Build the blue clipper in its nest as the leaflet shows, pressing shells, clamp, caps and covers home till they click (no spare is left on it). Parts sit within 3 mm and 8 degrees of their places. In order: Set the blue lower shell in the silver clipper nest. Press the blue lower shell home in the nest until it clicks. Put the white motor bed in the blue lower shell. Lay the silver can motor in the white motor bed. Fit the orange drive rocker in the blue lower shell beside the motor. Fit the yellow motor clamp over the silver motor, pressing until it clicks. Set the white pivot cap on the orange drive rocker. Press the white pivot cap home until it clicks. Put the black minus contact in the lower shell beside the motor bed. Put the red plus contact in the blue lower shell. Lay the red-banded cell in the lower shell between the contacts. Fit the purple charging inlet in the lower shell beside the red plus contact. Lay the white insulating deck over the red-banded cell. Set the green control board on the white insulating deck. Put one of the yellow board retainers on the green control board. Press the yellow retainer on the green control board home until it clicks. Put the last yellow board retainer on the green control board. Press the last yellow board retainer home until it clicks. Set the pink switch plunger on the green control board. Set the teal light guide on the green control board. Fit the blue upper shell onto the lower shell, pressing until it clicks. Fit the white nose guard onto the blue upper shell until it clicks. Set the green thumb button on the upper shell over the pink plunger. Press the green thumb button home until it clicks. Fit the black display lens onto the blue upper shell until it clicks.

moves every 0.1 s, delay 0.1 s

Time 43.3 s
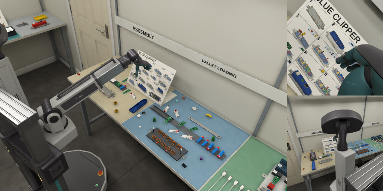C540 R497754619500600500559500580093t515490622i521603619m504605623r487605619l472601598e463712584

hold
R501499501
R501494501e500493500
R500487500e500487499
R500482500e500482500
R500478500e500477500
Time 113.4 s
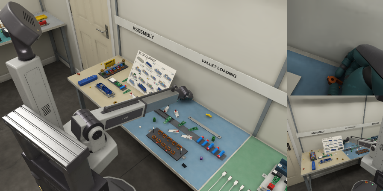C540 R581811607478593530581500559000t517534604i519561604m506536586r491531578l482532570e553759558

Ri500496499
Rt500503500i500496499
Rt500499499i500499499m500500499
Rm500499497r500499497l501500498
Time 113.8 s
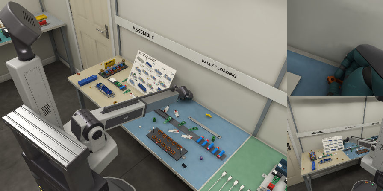C540 R581811607478593530581500559000t517536605i519558604m506536587r491532578l482532570e553759558

Rt501501498i501498499m500499496r500499496
Rr500499496l501500497
Rm500499497r500499496l501500498
Ri500498499
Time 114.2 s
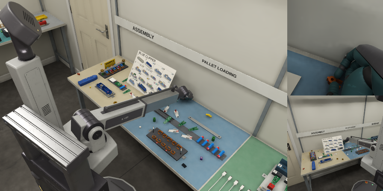C540 R581811607478593530581500559000t518536604i520558604m506535583r492531575l482532567e553759558

R500498500l501500499
R500491500
R500480500
R499465499
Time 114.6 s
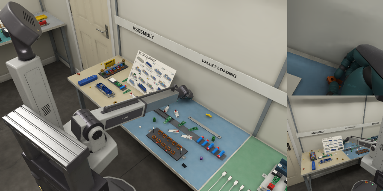C540 R581807607478593530581500559000t518536604i519558604m506535582r492530574l482531566e553756557

R497452497
R493442493
R488439488
R479442483
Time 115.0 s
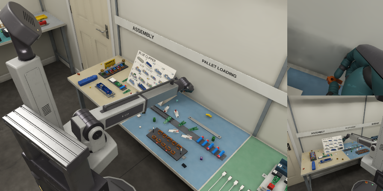C540 R579787605478593530581500559000t518536604i519558604m506535582r492530574l482531566e551742556

R470448479
R460457476500500501500t499500500
R452467475
R443478479
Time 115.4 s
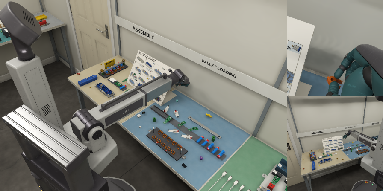C540 R563765594478593531581500559000t518535604i519558604m506535582r492530574l482531566e534720544

R438487485
R436493497500498501500
R436496507
R437499517500497501500
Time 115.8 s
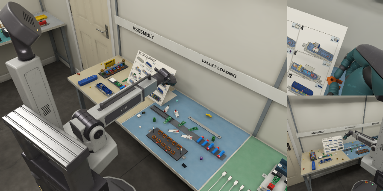C540 R540761590478593531580500560000t517535604i519558604m506534581r492530574l482531566e516716538

R438500523500497501500
R440501527500497501500
R442501529500497501500
R443502531500497501500
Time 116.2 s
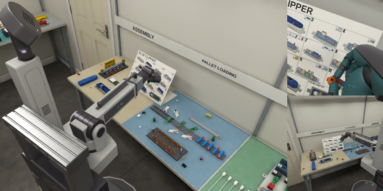C540 R510761600476592530578500563000t517535604i519558604m506534581r492530574l482531566e489716545

R444502532500497500500
R443503533500497500500
R443503532500497501500
R443503531
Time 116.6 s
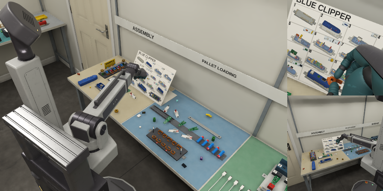C540 R485762613475593528575500566000t517535604i519558604m506534581r492530574l482531566e469717555

R444503530501498501500
R444504530501498501500
R443504530500498501500
R442505529500498501500
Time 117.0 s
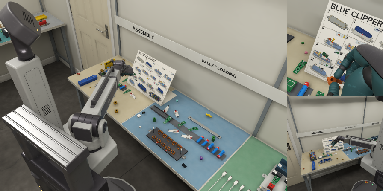C540 R460763626474593528574500567000t517535604i519558604m506534581r492530574l482531566e450718566

R443507528501498501500
R443510528501498501500
R443514528500498501500
R445520526500498500500
